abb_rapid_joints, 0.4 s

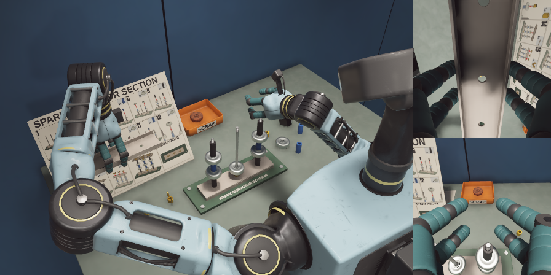R joints 35 12 -43 132 -8 -100 129, 508 -54 275, 89 8 -44, 8 -100 -1, 30, tips 19 -23 131, 19 23 131, -19 23 131, -19 -23 131. L joints 126 60 -114 87 -73 98 29, 495 364 276, 0 0 -100, 100 9 0, 50, tips 18 33 131, 19 -33 131, -19 -33 131, -19 33 131. Torso joints 725. Base. Camera -211 439 941, 67 -31 -68, -45 -89 -4
T_ROB_R: MoveAbsJ [34.6,11.6,-42.7,132.2,-8.4,-99.7,129.2], vmax, fine, tool0;
T_ROB_R: g_MoveTo 30.0;
T_ROB_R: Set_thumb [18.6,-23.1,131.1];
T_ROB_R: Set_index [18.6,23.1,131.1];
T_ROB_R: Set_middle [-18.6,23.2,131.2];
T_ROB_R: Set_ring [-18.6,-23.0,131.4];
T_ROB_L: MoveAbsJ [125.7,59.8,-114.2,86.5,-73.3,98.2,29.4], vmax, fine, tool0;
T_ROB_L: g_MoveTo 49.7;
T_ROB_L: Set_thumb [18.0,33.2,130.9];
T_ROB_L: Set_index [18.6,-32.7,130.7];
T_ROB_L: Set_middle [-18.6,-33.0,130.6];
T_ROB_L: Set_ring [-18.6,32.8,130.8];
Set_torso [724.6];
Set_base [0.0,0.0,0.0];

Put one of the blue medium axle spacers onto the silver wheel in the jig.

T_ROB_R: MoveAbsJ [20.5,28.3,-26.7,137.0,3.2,-84.1,126.3], vmax, fine, tool0;
T_ROB_R: g_MoveTo 30.4;
T_ROB_R: Set_thumb [18.6,-23.3,131.1];
T_ROB_R: Set_index [18.6,23.4,131.5];
T_ROB_R: Set_middle [-18.6,23.3,131.6];
T_ROB_R: Set_ring [-18.6,-23.4,131.4];
T_ROB_L: MoveAbsJ [125.8,59.9,-114.2,86.5,-73.3,98.4,29.3], vmax, fine, tool0;
T_ROB_L: g_MoveTo 35.1;
T_ROB_L: Set_thumb [18.5,14.1,126.9];
T_ROB_L: Set_index [19.6,-2.8,121.7];
T_ROB_L: Set_middle [-17.6,-2.9,121.6];
T_ROB_L: Set_ring [-17.6,2.0,119.9];
Set_base [0.1,0.1,0.0];
